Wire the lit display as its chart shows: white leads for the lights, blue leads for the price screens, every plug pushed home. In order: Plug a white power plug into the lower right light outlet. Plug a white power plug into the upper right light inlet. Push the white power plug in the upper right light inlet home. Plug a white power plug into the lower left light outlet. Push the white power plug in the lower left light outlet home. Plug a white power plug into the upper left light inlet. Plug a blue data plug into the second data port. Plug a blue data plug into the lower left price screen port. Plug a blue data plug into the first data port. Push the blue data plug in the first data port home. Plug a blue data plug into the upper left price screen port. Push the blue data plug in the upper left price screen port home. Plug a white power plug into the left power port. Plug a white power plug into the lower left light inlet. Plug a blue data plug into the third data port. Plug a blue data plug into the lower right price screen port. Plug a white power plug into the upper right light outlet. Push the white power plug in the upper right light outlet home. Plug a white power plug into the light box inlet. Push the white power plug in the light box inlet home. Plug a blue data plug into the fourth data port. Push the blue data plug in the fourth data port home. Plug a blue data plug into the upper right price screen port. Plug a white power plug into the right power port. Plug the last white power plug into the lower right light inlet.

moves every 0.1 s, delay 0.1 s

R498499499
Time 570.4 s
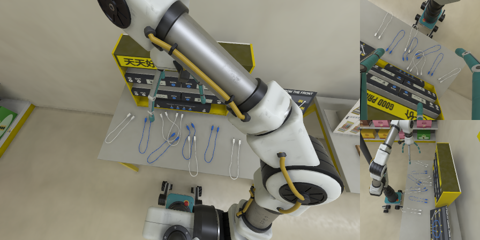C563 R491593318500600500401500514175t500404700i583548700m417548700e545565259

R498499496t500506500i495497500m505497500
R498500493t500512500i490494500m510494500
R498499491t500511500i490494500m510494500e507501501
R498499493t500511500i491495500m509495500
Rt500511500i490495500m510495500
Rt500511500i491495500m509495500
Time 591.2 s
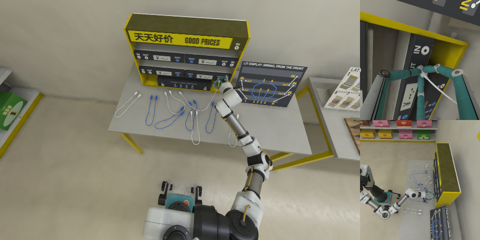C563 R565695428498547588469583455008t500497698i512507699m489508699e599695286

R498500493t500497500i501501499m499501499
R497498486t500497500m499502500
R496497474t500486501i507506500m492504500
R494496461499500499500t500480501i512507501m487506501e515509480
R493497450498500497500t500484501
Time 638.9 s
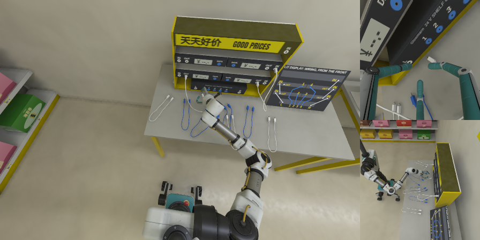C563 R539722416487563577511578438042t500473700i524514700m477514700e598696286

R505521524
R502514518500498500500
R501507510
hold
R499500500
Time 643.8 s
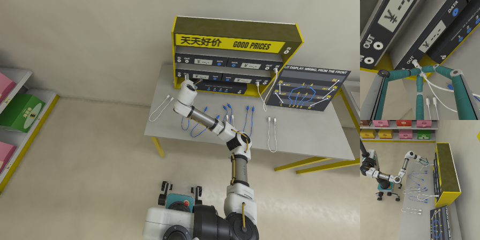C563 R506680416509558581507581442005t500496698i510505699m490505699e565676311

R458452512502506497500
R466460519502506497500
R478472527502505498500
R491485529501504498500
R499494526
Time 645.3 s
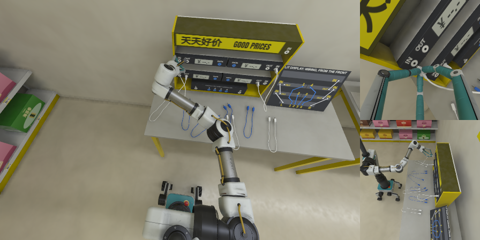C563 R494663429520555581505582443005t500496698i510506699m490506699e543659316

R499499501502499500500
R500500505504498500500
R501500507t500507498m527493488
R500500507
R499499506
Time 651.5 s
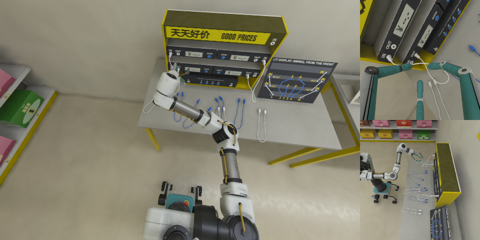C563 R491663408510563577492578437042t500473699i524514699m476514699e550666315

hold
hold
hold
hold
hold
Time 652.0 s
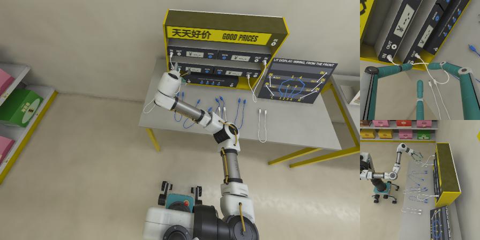C563 R492662408510563577492578438042t500473699i524514699m476514699e552666315

R506507497500502500500
R516516494500505500500
R529528491500508500500
R536536490500510500500
R541540488500511500500
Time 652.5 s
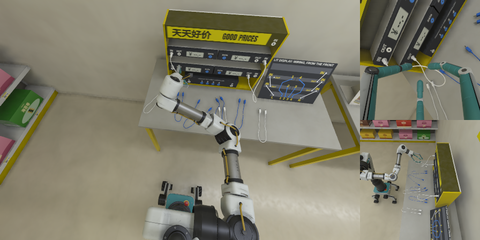C563 R499669406515563576488578438042t500473699i524514699m476514699e558672313

R542542488500511500500
R543542487500512499500
R543543488500512499500
R543543488500512499500
R543543488500512500500
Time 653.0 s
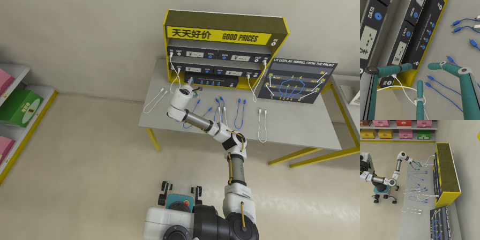C563 R518687401527563573478578441042t500473699i524514699m476514699e569685307

R543543488499512500500
R543543488499512500500
R543542488500512500500
R543543488500512499500
R541545489500512499500
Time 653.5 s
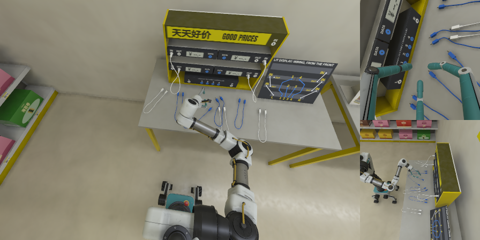C563 R538706396539563567468578446042t500473699i524514699m476514699e579696298

R537546490500512499500
R526545493500510500500
R515540495500508500500
R505532498500506500500
R500524499500504500500
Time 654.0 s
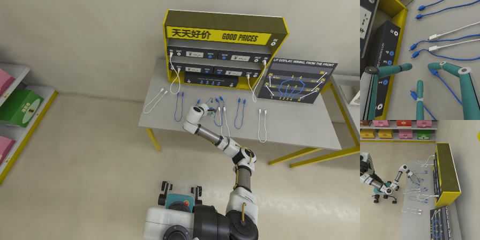C563 R551725392549563561460578451042t500473699i524514699m476514699e582704292

R499513499
hold
hold
hold
hold
hold
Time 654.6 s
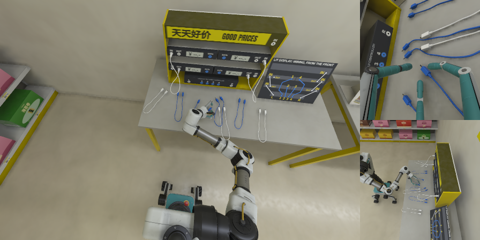C563 R551730392550563559459578452042t500473699i524514699m476514699e581705292

hold
R500499500
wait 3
R499504499500502500500t500502500i498499500m502499500
R500510500500503499500t500504500i496498500m503498500
R499513500m503498500
R499511500500502500500t500504500i497498500m503498500
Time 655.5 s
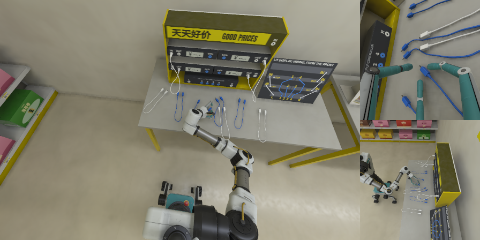C563 R552732392552563558458578453036t500476699i521512699m479513699e580706292

R499507499t500504500i497498500m503498500
R499504499t500504500i497498500m503498500
R499502499t500504501i497498501m503498501
R499502500t500504501i497499501m503499501
R499502500t500505500i496499500m504499500
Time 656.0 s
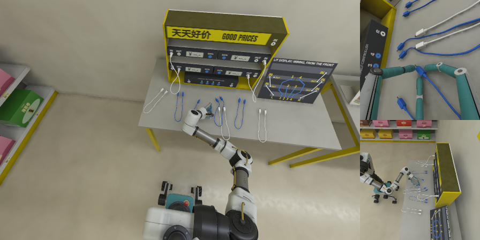C563 R552735392552563557458578453023t500482700i516508699m483508699e580707291

R499503500t500506500i495499500m505499500
Rt500506500i495499500m505499500
R499502499t500505500i496499501m504500501
Rt500502499i500502500m500502500
Rt500505498i494499498m505499498
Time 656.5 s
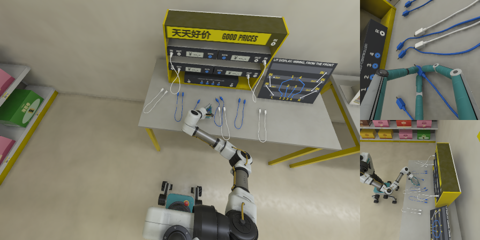C563 R552736393552563557458578454011t500490700i511504699m488504699e580707291

Rt500509497i489496496m511497496
Rt500510496i487495495m513495495
Rm512496496
Rt500509497i488496496m512496496
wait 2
R499491499
R499483499
R499482499
Rt500504499i487494495m513494495
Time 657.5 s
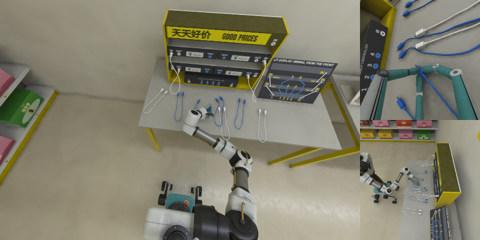C563 R552733392552563557458578453007t500494698i510505699m489505699e580706292

R499495499
hold
hold
R499489499500498499500t500510496i481492492m520492492
R499481502500496498500t500513495i477490490m523490490
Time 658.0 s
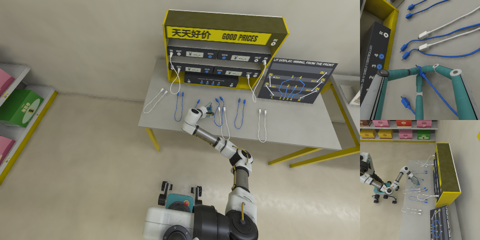C563 R552731392552563557458578453007t500494698i510504699m489504699e580705292

R499475513500491497500i476489489m524490490
R498478526500486496500t500511496
R498485539501482495500
R497493546501480494500i476489489
R497498549501479494500m524490489
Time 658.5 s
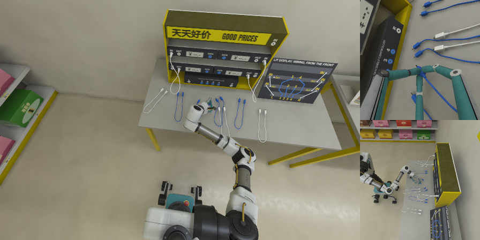C563 R551724402545560566470580447005t500495698i510504699m490504699e583699295

R496500551501478494500
R497502551501478494500
R498502551501479494500t500510496i475490488m524491489
R499504547501481495500
R500504541501485496500
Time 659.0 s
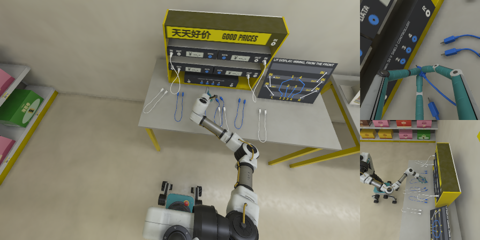C563 R549724425529557577495581442005t500495698i510505699m490505698e583692298

R501504531501489497500
R501503522501492498500
R501501512
Ri475491489m525492489
R499499501
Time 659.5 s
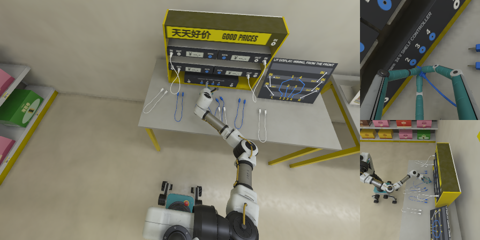C563 R549726436520555581505582443005t500495698i510505699m490505698e582690300

hold
Rt500509497i475492489m524492490
hold
R500500501501499500500
R500501504504498499500
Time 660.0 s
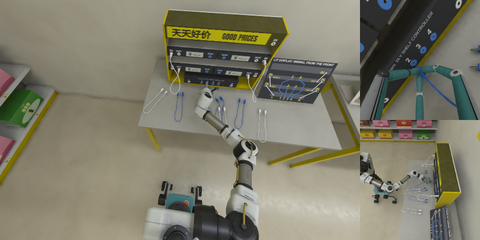C563 R549726437520555581505582443005t500495698i510505699m490505699e581690300

R501502506505498498500
R500501507i475492489m525493490
R499499507
R499498506
R499498504
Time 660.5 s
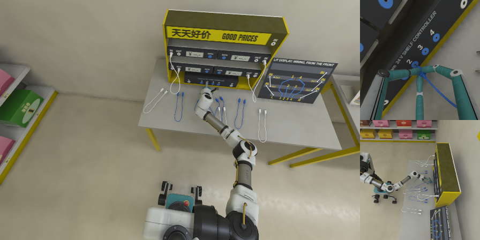C563 R550727440519551584508584447005t500496698i510505699m490506699e580691300

R500498504t500507498
R500498504t500506498m525492489
hold
hold
Rt500505498
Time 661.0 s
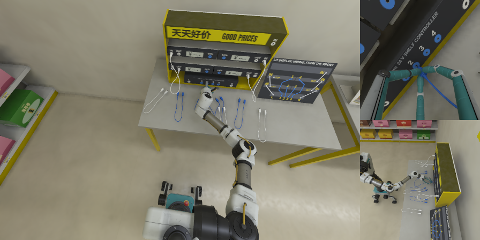C563 R550726441519551584508584446005t500497697i510507699m490507698e580691301

Ri474490489
hold
Rt500504499
R499499501i474490488m526491489
R499500499
R499500497i474491488
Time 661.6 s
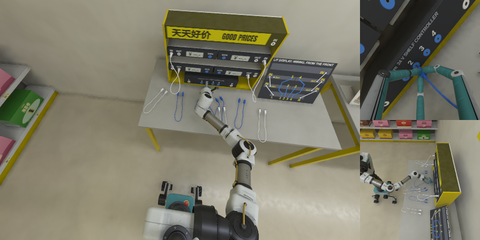C563 R550726441519551584508584446005t500497698i509507699m490507698e580691301

R499500494
R498499492
R497498491
R498497492
R499498493i473492488
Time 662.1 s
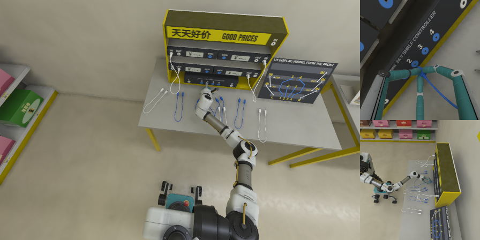C563 R549727438519551584508584447005t500496698i509507698m490507698e582692299

hold
hold
Rm527492489
hold
R498498499
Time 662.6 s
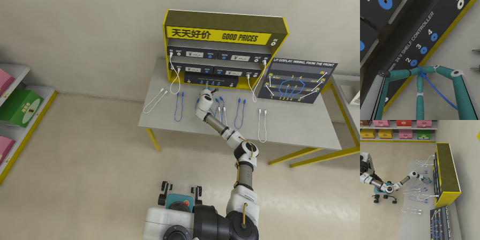C563 R549727437519551584508584447005t500496698i509507698m490507698e583692298

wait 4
R498498499
hold
Rm527493488
hold
hold
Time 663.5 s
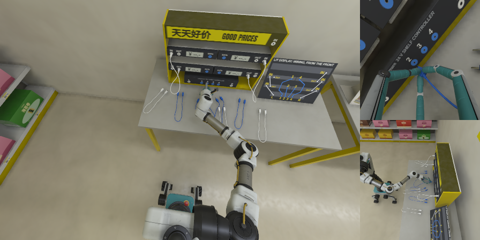C563 R549727437519551584508584447005t500496698i510507699m490507698e583692298

R501498502501499501500
R502497506
R502497508
R500497507501499500500
R500498506
R500498505
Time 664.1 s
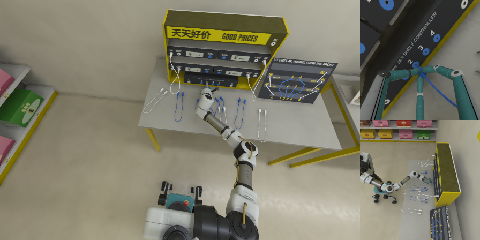C563 R549726440518551584508585448005t500496698i510507699m490507698e582692299

R501498504
R500498503
hold
hold
R499499501
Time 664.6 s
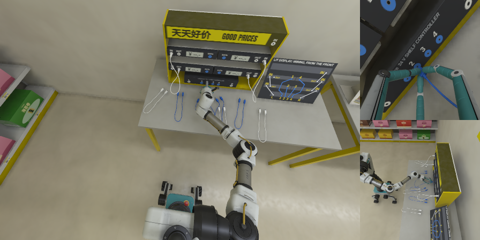C563 R550726441517550585508585448005t500496698i510507698m490507698e581691300

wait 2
R500499502t500511495i462485480m538486481
R500499504500500501500t500513494i460484478m540485479
R501498506501500506500t500512495
R503498506502500511500t500511496i462486480m538487481
R504498506502500515500
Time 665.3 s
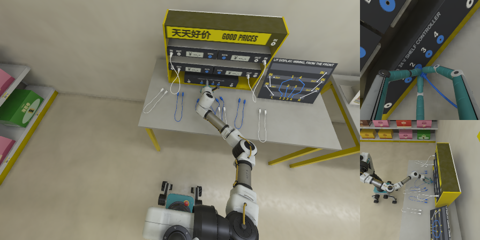C563 R550726443515551585503586448004t500498697i509507698m490507698e581691300

R504498506503500517500t500510496
R504499506503500518500
R505499506503500518500t500509497
R505499505503500518500
R504500505503500517500
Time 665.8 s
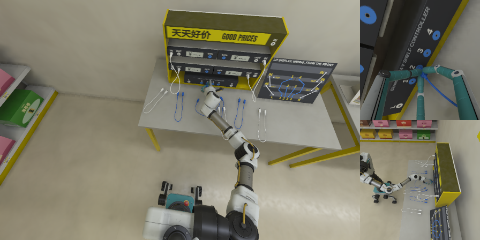C563 R551726444502550587482585451004t500499697i509507698m490508698e585694297

R503500503502501514500
R501500501501500510500
R501499501501500506500t500508497i461486480
hold
Rm539486480
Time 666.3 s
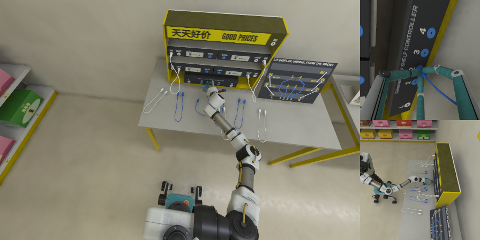C563 R551726444495548587470583452004t500498697i509507698m490508698e586695295

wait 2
R499499501t500504499i479493492m521493492
R499499499t500499500i500500501m500500501
R499499498i501500500m499500500
R499499496t500499500i501500500m499500500
R498498490t500498500i501501499m499501499
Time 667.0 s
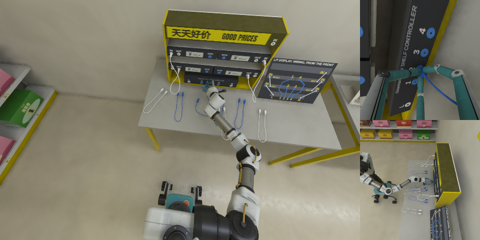C563 R551726444495548588470583453008t500497697i512508699m488508699e587696294

R497495482t500497500
R495487473499501499500t500486501i508505500m493504500
R492479466498503497500t500480502i513507501m487506501
R484478461496505495500t500484502i510505501
R474482459493507493500t500492501i504501501m496502501
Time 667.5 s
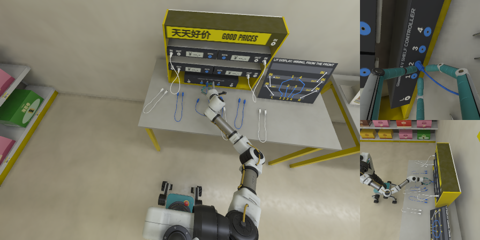C563 R549722434497549587470583452037t500478699i522514699m478513699e593696290

R466490459491509491500t500497500i500499500
R461496462490511489500m501499500
R459504464489512488500
R460509467489511488500
R468515474491509490500
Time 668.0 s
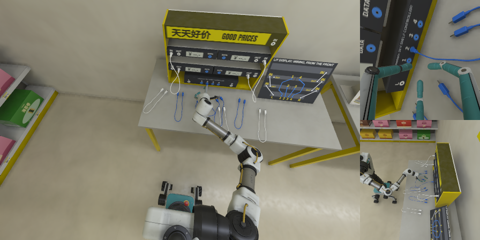C563 R537721418516559579474580446042t500473699i523514699m476514700e583696296

R478520483493507492500
R489521491496505495500
R495518496497503497500
R498511498
hold
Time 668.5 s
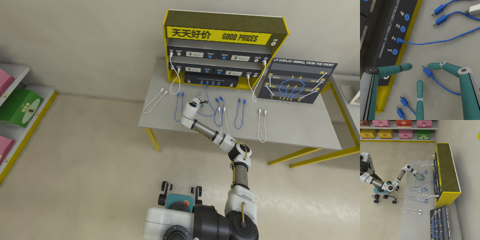C563 R531729412528563572476578441041t500473699i523514699m476514700e576698298

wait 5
R500499500
hold
hold
hold
R498504500501502500500t500502500i498499500m502499500
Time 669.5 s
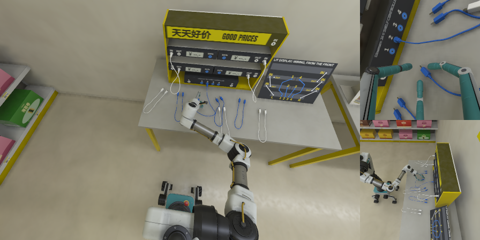C563 R531730412528564572476577441041t500473699i523514699m476514700e576698298

R498510500501503500500t500505500i496498500m504497500
R497513500501503500500i496498500m504497500
R498511500t500505500i496498500m504498500
R498508499t500505500i496497500m504498500
R499505499t500505500i496497500m504498500
